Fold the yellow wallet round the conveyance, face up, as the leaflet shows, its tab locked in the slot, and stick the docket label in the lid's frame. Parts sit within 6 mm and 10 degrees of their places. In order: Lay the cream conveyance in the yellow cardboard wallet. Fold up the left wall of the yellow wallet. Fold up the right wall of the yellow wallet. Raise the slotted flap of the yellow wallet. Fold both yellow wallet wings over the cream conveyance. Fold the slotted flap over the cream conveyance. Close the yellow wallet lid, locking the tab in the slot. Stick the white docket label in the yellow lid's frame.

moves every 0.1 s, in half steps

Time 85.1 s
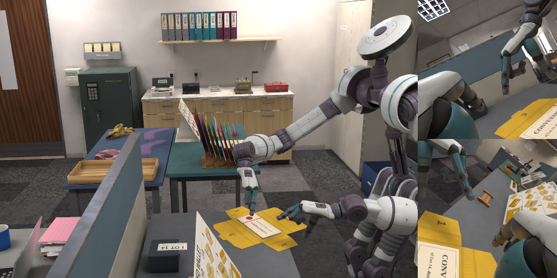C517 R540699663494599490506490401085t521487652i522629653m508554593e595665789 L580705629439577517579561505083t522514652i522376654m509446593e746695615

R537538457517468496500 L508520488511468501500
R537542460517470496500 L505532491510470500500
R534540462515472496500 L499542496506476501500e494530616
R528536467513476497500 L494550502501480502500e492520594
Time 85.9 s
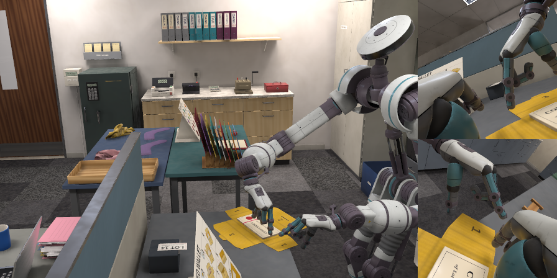C517 R551712651497600505537506407085t521487652i522629653m508554593e591663769 L580720627434575503572562532083t522514652i522376654m509446593e745706655

R500502500
hold
R500500500
hold
hold
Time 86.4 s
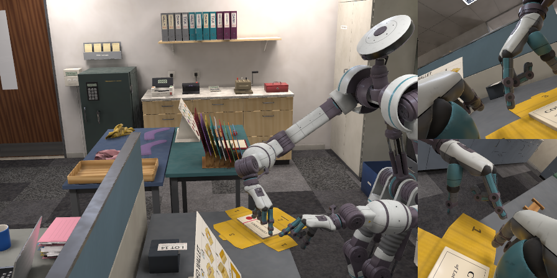C517 R551712651498600506537506407085t521487652i522629653m508554593e591662769 L580720627434575503572562532083t522514652i522376654m509446593e745706655

hold
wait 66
R503512500 L497506500498498507500
R503524500 L497510500497496513500
R504532502503498500500 L497514503497496515500
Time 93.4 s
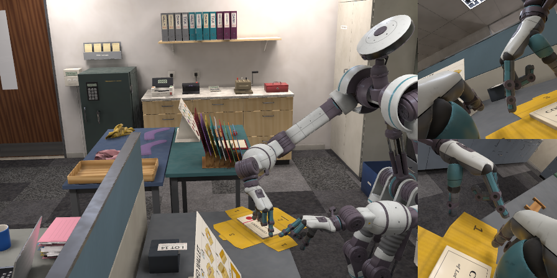C517 R551715651498600506537506407085t521487652i522629653m508554593e591664769 L579721626431572501569565532083t522514652i522376654m509446593e746706657

R503530500 L494514502497496515500
R502526499 L488512502497496513500
R502522499 L486508501498498507500
R500516500 L484502503
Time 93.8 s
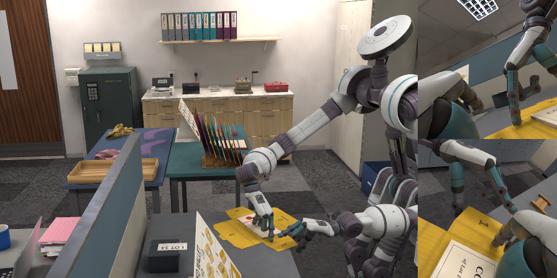C517 R552721651497600507538508408085t521487652i522629653m508554593e592665767 L577723627425566498562571533083t522514652i522376654m509446593e745706659

R503514500 L486504501
R501510502 L490502500
R500510500501500502500
hold
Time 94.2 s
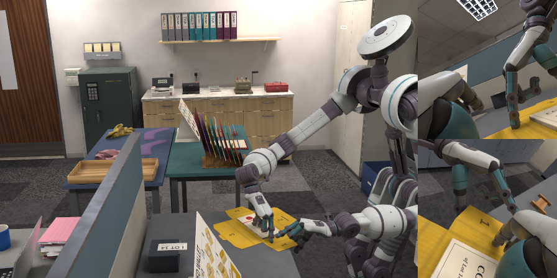C517 R552721651497600506538506408085t521486652i521630652m508554593e593666768 L575723627425566498562571532083t522514652i522376654m509446593e743707659

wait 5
Ri500498500
Ri500497501
Rt501500499i501495501
Ri501493502
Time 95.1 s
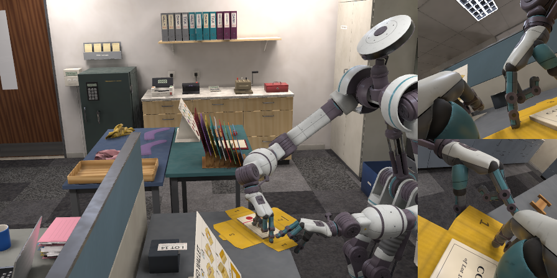C517 R552721651497600505538506408086t522486651i522629652m508554593e593666768 L575723627425566498562571532083t522514652i522376654m509446593e743707659

Ri501492502
Rt500497499i501491503
Rt499495498i501489503
Rt499498500i501487504
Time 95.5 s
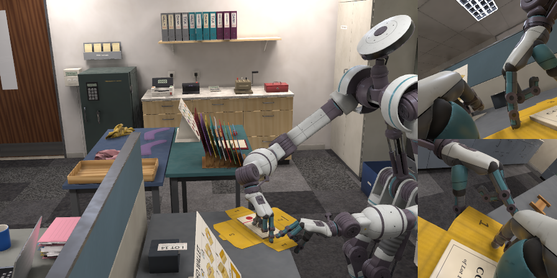C517 R552721650498600505538505408088t521482649i522627653m508554593e593666768 L575723627425566498562571532083t522514652i522376654m509446593e743707659

Rt500502502
Ri501486503
hold
Rt500502501
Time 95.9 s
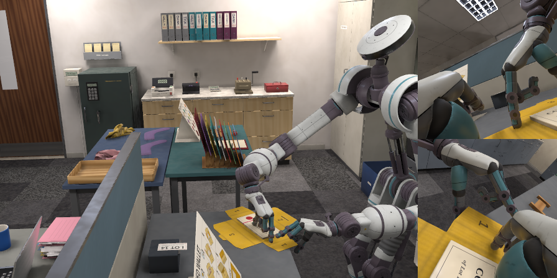C517 R552721650498600504538505407083t521485652i522623654m508554593e593666768 L575723627425566498562571532083t522514652i522376654m509446593e743707659

hold
Rt500502501
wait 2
R499514506 L497500500
R499516506 L494498499
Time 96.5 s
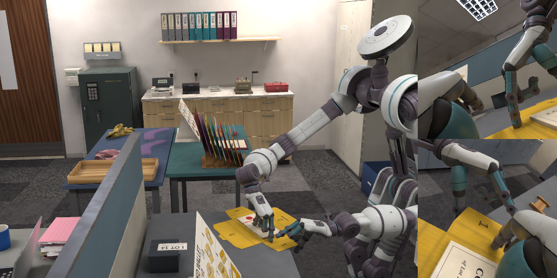C517 R552721650498600504538505407082t521486652i521623654m508554593e593666768 L575723627425566498562571532083t522514652i522376654m509446593e743707659

L492494499
R497518505i502489503 L489486499
Rt501502501 L489476499
L492468499
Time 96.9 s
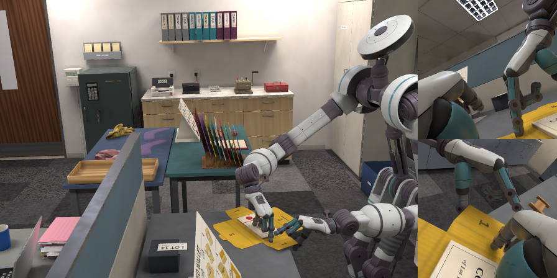C517 R552721650498600504538504407083t521486652i522623655m508554593e593666768 L573719627425566498562571532084t521515651i522376654m509446593e741708660

L492462499
L490458500
Ri501490502 L488458502
L488462504t500497501
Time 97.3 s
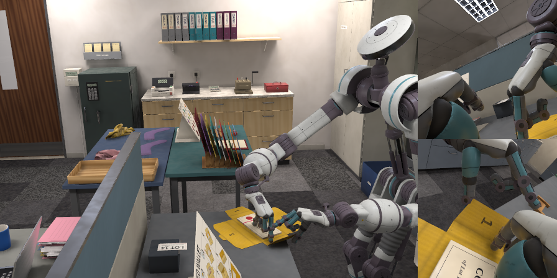C517 R552721650498600504538505407082t522486652i522623655m508554593e593666768 L572710627425566498562572532085t521516651i522376654m509446593e739708661

Ri501491502 L487468506
L485472507t500497501
L486478509
Ri501491502 L488486507
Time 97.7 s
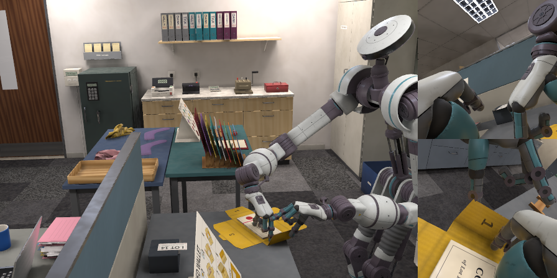C517 R552721650498600504538505407083t522486652i522623655m508554593e593666768 L569705629425566498562571532082t521513652i522376654m509446593e735709663

L491494505
Rt500503501i501491502 Lt501499500
Ri501492502
hold
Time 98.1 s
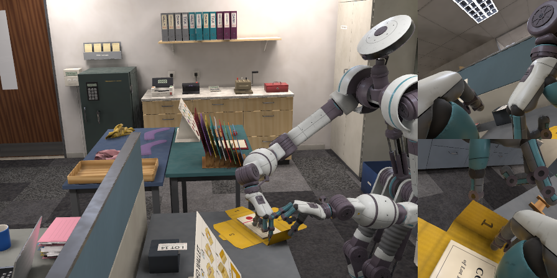C517 R552721650498600504538505407082t522486652i522623655m508554593e593666768 L569704629425566498562572532081t521512652i522376654m509446593e734709664

Lt501500500
hold
Lt501500499
Ri501492501 L497502500t502500499
Ri501493501 Lt502499500
Lt502498501
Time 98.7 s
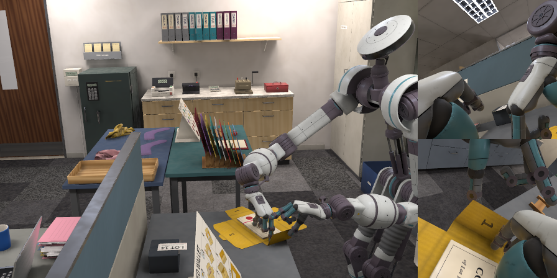C517 R552721650498600504538505407082t522486652i522624654m508554593e593666768 L569704629425566498562572532081t522512651i522376654m509446593e734709664

Ri501492502 Lt502496501
Rt499502500i501490502 Lt502495501
Ri501489503 L497502500
Lt501498501
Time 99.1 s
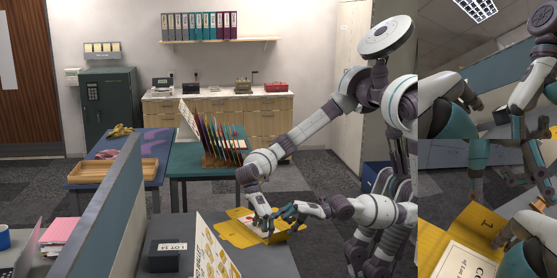C517 R552721650498600504538505407082t521486652i522624654m508554593e593666768 L569704629425566498562572532077t523508652i522376654m509446593e734709664

Rt500502501i501488503
hold
hold
hold
Ri501490502
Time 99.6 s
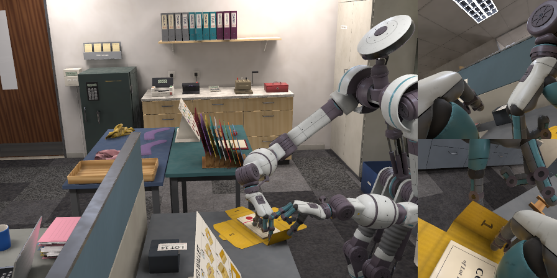C517 R552721650498600504538505407082t521486652i522623655m508554593e593666768 L569704629425566498562571532077t522508653i522376654m509446593e734709664

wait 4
Rt501501500
Ri502490502
Lt500499500
hold
R499518506i501490502
Lt500500499
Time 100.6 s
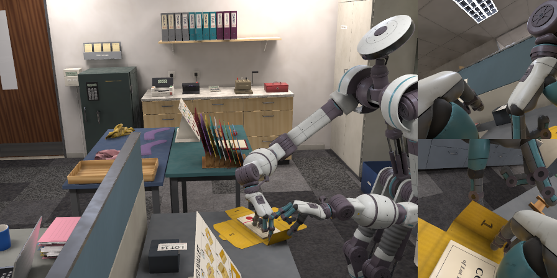C517 R552721650498600504538504407083t521486651i522623654m508554593e593666768 L569704629425566498562571532077t522508652i522376654m509446593e734709664

hold
Ri501489502 Lt501500500
Rt500502501
L499500498
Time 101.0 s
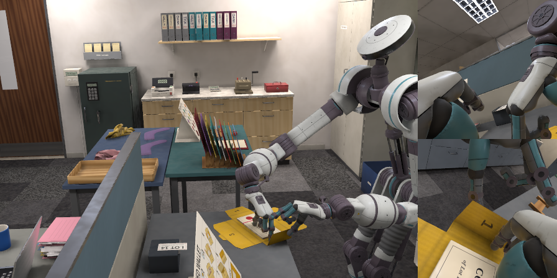C517 R552721650498600504538504407083t521486652i522623654m508554593e593666768 L569704629425566498562572532078t522508652i522376654m509446593e734709664

Rt501503501 L505494491
L510486481
R499514506t501503500 L512474477
R499508506 L510466481t501500500
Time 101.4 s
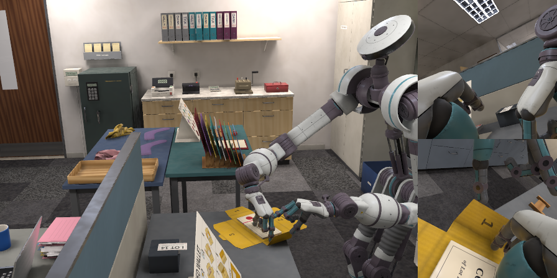C517 R552721650498600504538505407081t522487652i522623654m508554593e593666768 L571700626425566498562572532077t522508652i522376654m509446593e735709661

R498488504 L507468487t501502500
R497466505t501502501i502489503 L502476493t499504500
R497450503t500499500i501502500 L500486497t499505500
R500450500t499498500i499513497
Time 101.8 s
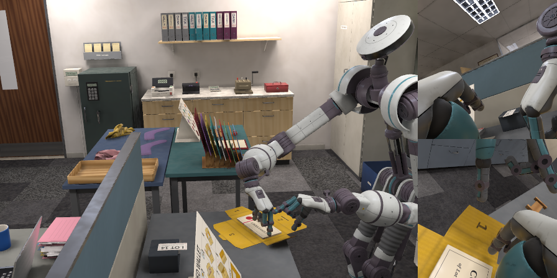C517 R552713651497600506538507408076t522489652i523615656m508554593e591664769 L571695624425566498562571532082t522513652i522376654m509446593e735709659

R502472499i498515496 L502502499
R500490500t499498500i498511497
Rt500499500
hold
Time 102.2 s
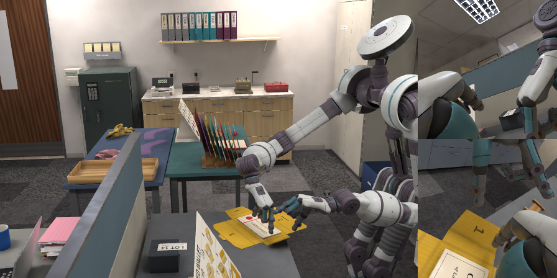C517 R552711651497600507538508408085t521486652i521629653m508554593e590662769 L572695624425566498562571532083t522513652i522376654m509446593e735709659

hold
hold
R503504500 L503502500
hold
L503502500
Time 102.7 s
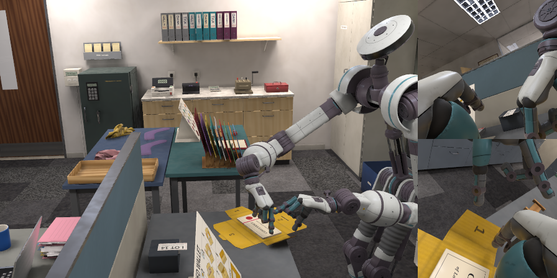C517 R552711651497600507538508408085t521486652i521629653m508554593e590662769 L572695624425566498562571532083t522514652i522376654m509446593e735709659

hold
hold
hold
hold
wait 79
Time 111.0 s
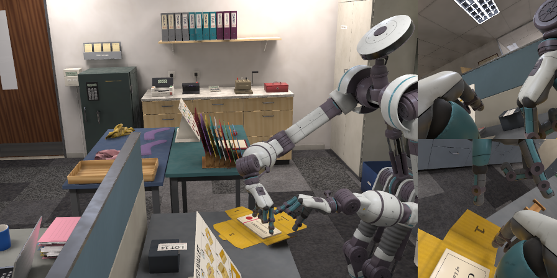C517 R552711651497600507538508408085t521486652i521629653m508554593e591662769 L572696624425566498562571532083t522514652i522376654m509446593e735709659

R498496517494506499500t500501500i500494502
R494490533490510500500t500504501i500490502
R491488549484514500500t500507501i500487501 L498500504
R492484553480516501500t500509501i500488500 L498498510497504497500
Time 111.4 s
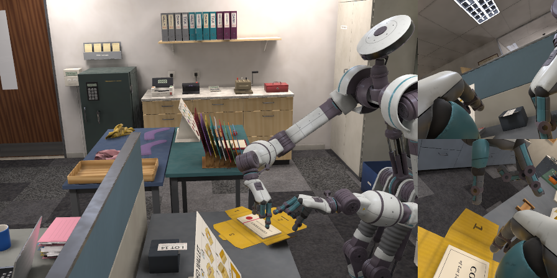C517 R551709658497600499530500405073t522492653i521616655m508554593e593665778 L572696625425566499562571532083t522513652i522376654m509446593e735709659

R491488559480516501500t500510501i500490500 L492500519494512492500
R490486557480516501500t500511500i500490500e530516581 L486498527491518489500
R489488556479516499500t500511500i500490500 L481500534490524485500e488490399
R490492557479516499500t500511500i500489500 L480500539488528482500e478484384
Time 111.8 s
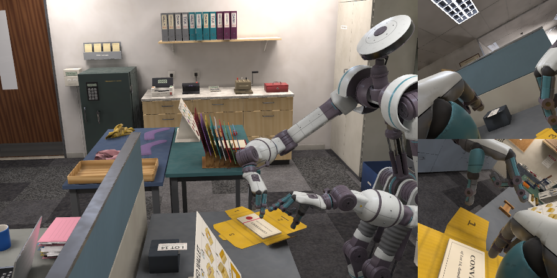C517 R548706670495599484518485403053t522505653i521604655m508554593e600669795 L569696631432573504572567517083t522514652i522376654m509446593e734708646

R491494559480516498500t500510500i500489500 L479502540488528482500e468480384
R489494560482516500500t500511500i501489500 L476502543488528482500e457478390
R489496560480518501500t500510500i501489500 L474504541488530482500e447474394
R491498559480518501500t500510500i501489500 L474504541488530482500
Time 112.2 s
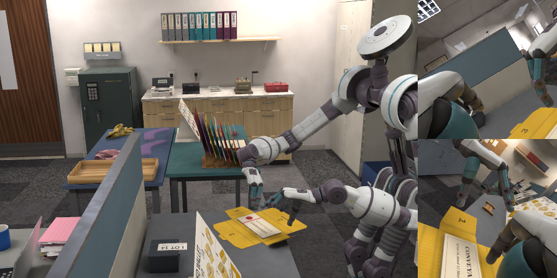C517 R546704682492595471506471404034t522518653i522590655m508554592e609672810 L564697641443582509582557495083t522514652i522376654m509446593e725704623

R491502559480516501500t500510500i500495500 L473508543489530480500
R491500559479516499500t500510500i500495500 L470508542489530480500
R491504559479516499500t500510500 L468510544488530482500
R491506559480516501500t500501499i501495499 L467510545488530482500
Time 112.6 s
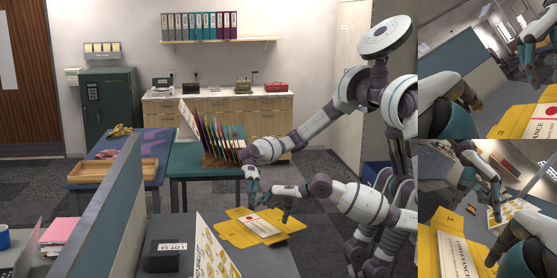C517 R544704694488590458495457410020t522529653i523584655m508554592e621676823 L559700650457590512585544472083t522514652i522376654m509446593e710697607

R492508560480516501500t501509498i502487497m500500497 L466512543488528479500
R492508560480518501500t500502500i500499500m500500501 L466514543488528479500
R492510560480518501500t500502500i499500500m500500501 L464514547488530482500
R492512560480516501500t500509499i500494499m500500499 L461516547488530482500
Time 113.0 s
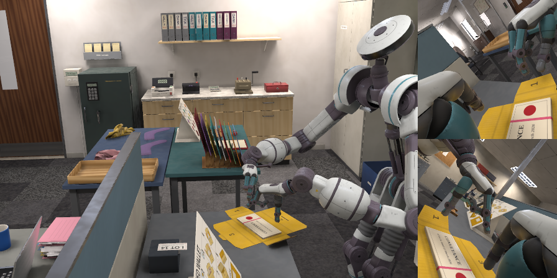C517 R542705707482583447484445418014t522532653i523580654m508554593e634679832 L552703660473596510582528450083t522514652i522376654m509446593e690691599

R492514560480516501500t499500501i499503501m500500501 L461518547489528480500
R494516559480516501500t499499501m500500501 L459522548489528480500
R494518556482516500500 L458524550488530482500
R493522552482516500500 L458524552488530482500
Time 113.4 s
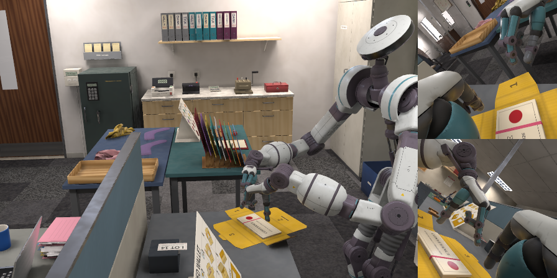C517 R540708719475575439475434429015t521533654i523582655m508554593e648683835 L544709670488599505572512432083t522514652i522376654m509446593e668686601

R494532541484514500500 L456528551488528482500
R497546525490508500500 L456532551489526483500
R499556508496504501500e526526471 L464532545490522485500
R499560496e514522470 L472534535493518488500
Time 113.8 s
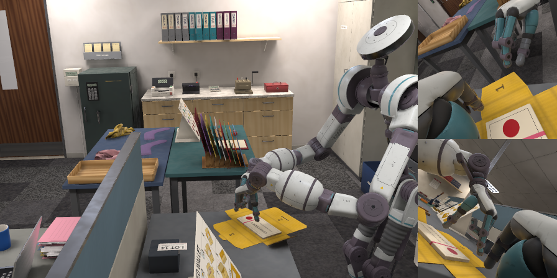C517 R539718723471570435472429436015t521533654i523582655m508554593e657690830 L536716680501600497559497419083t522514652i522376654m509446593e649681609

R497554487e503520469 L482534519495510494500
R492542481e495518468 L493534508497504497500
R484524474e484512471 L500526503
R480510470e477506475 L500520500
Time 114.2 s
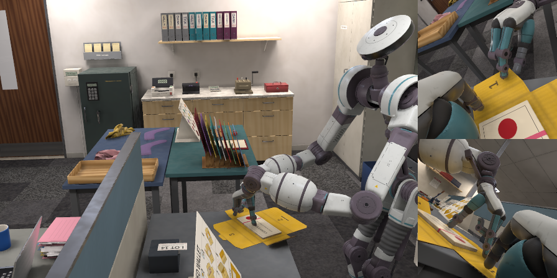C517 R537725719471570435472429436015t521533654i523582655m508554593e657694823 L535722682503600496556495417083t522514652i522376654m509446593e645680613

R480504472e476502480 L499516498
R484502477e482502484 L500510500
R491502486e490502490 L502510499i500494498
Re497502497 Li500492497
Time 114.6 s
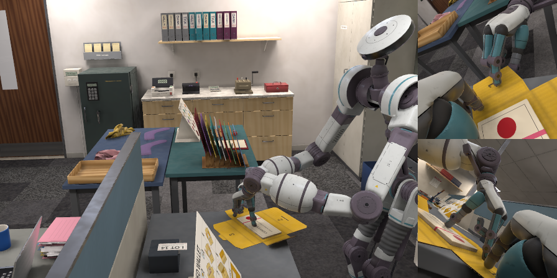C517 R534726715471571435472429435015t521533654i523582655m508554593e653695819 L535723682503600496556495417084t522515652i521376654m509446593e645680613

Li500492497
Li500491497
hold
Li500492497
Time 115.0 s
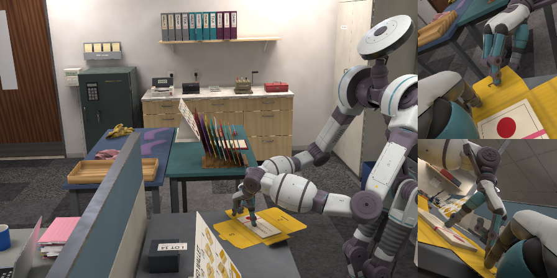C517 R534726715471571435471429435015t521533654i523582655m508554593e653695819 L535723682503600495556494417088t522515652i521368652m509446593e645680614

R496500501 L499508498501500502500t500499500
R494498499
Lt499498501i500499500
Lt499497501i501500500
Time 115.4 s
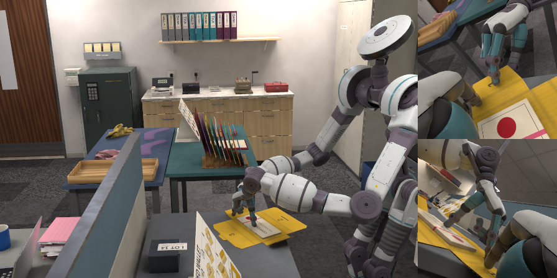C517 R534725715471571435471429435015t521533654i523582655m508554593e652695819 L535723682503600495556494417089t522515651i521367651m509446593e645680614

Li500501500
Li500502501
L502504499500500500500t499497501
L500496497499500498500i500503501
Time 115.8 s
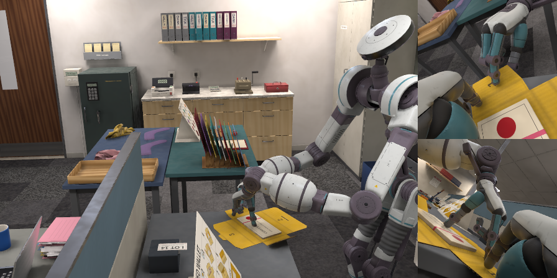C517 R534725715471571435471429435015t521533654i523582655m508554593e652695819 L535723682504600494556493417087t521514652i521367651m509446593e645680614

L500494497496500498500t499497500i500504501
L502494496t500498500i501504501
L503498495499500498500t500501500
L503506495t501503500i500500501
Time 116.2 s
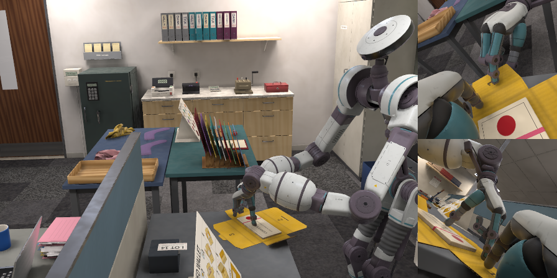C517 R534725715471571435471429435015t521533654i523582655m508554593e652695819 L535722681505600492556491418084t521513652i522371653m509446593e644680613

L500510497
L502516499
L500518500
hold
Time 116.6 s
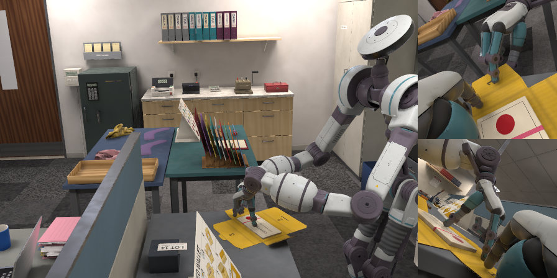C517 R534725715471571435472429435015t521533654i523582655m508554593e652695819 L535723681504600494556493417086t521514652i522371653m509446593e645680613

hold
L500516500495500497500
Li499499499
hold
hold
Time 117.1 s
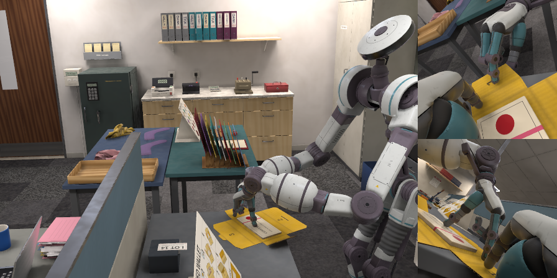C517 R534725715471571435471429435015t521533654i523582655m508554593e653695819 L535723681503600494555493417086t521514652i521370652m509446593e645680613

Lt500499500i500502500
Li500505502
Li500508503
Li501510503
Lt500498500i501509502
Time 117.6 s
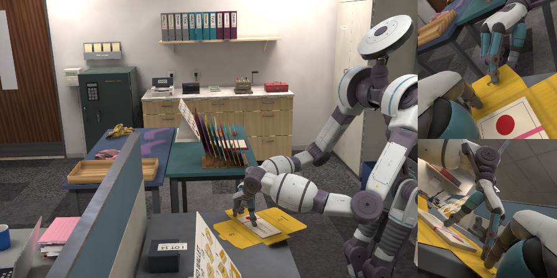C517 R534725715471571435471429435015t521533654i523582655m508554593e653695819 L535723681503600494555494417085t521515651i521372653m509446593e645680613

Li501509502
L500516497i501510502
Lt501500500i501512504
Lt500505498i501514504
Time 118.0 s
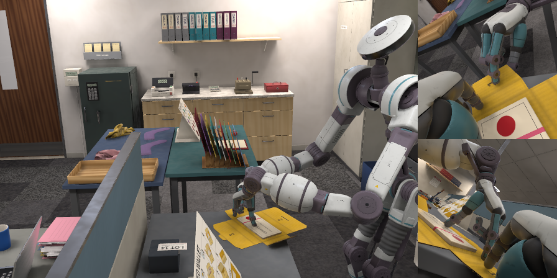C517 R534725715471571435471429435015t521533654i523582655m508554593e653695819 L535723681503600495556494417084t521514651i522374653m509446593e645680613

L502516496t499508497
Lt499503499
Lt500497502
hold
hold
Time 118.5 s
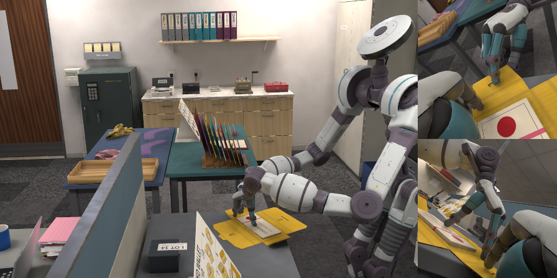C517 R534725715471571435471429435015t521533654i523582655m508554593e652695819 L535723682503600495556494417085t521515651i522375654m509446593e645680613

Lt500498501
hold
Li501511502
R497498500
R494488499 Lt501498501
R493476498 Li501512503
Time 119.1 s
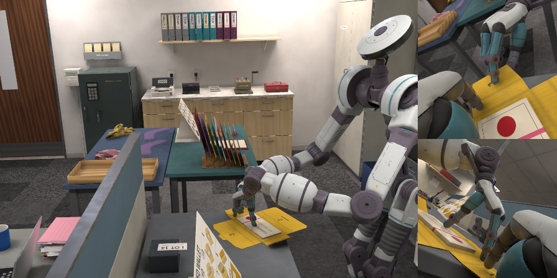C517 R534725715471571435471429435015t521533654i523582655m508554593e652694819 L535723681503600495556494417084t521515651i522375654m509446593e645680613

R492466496 Li501513503
R492462493
R494460489e483484517
R496464485t500501499e484484515
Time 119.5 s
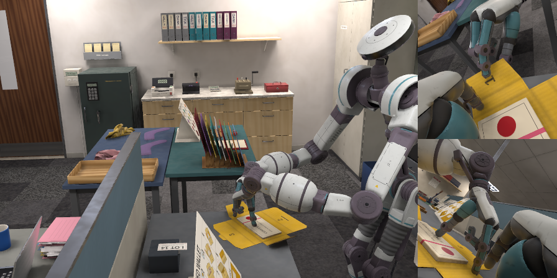C517 R533716714471571436471429435016t522532654i523582655m508554593e649692822 L535723681503600494556494417083t522514652i522375654m509446593e645680613

R500468482e488490510 Lt500498500
R502476480t500502499e491494505 Li501513503
R502482483e493496503
R501488486e496498501
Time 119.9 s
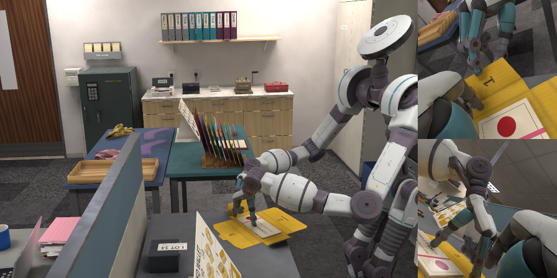C517 R533710710471571436472429435017t521531653i523582655m508554593e647690824 L535723681503600494556494417082t522513652i522376654m509446593e645680613

Rt500503500
R500500497 Lt500500501
Rt501503500
hold
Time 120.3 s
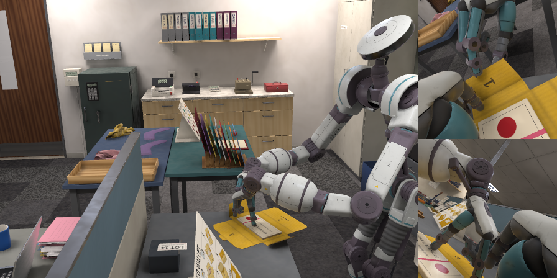C517 R533710709471571435471429435016t521532653i523582655m508554593e647690824 L535723681503600495556494417082t521513652i522376654m509446593e645680613

hold
Lt500501500
R497502497
hold
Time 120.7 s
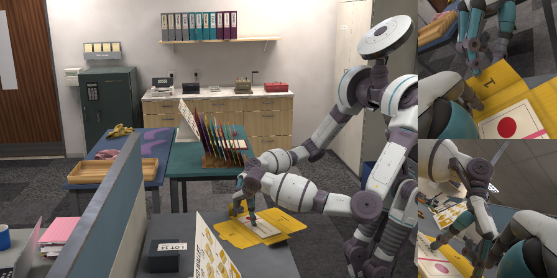C517 R533710709471571435472429435015t521533653i523582655m508554593e647690824 L535723681503600495556494417082t521514652i522376654m509446593e645680613

hold
R499502498
hold
Rt501501500
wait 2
Lt500501500
hold
Rt501500500
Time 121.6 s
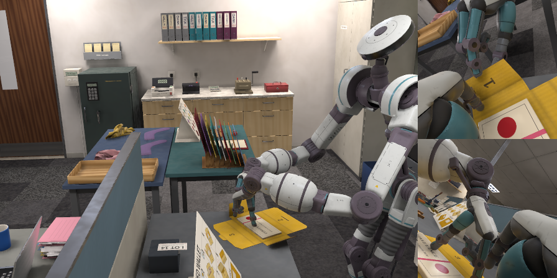C517 R533710709471571435472429435015t521533653i523582655m508554593e647690824 L535723681503600495556494417083t521514652i522376654m509446593e645680613

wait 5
Rt501500500
Lt500499500
hold
hold
hold
Rt501500500
hold
Lt501499500
hold
Lt501498500
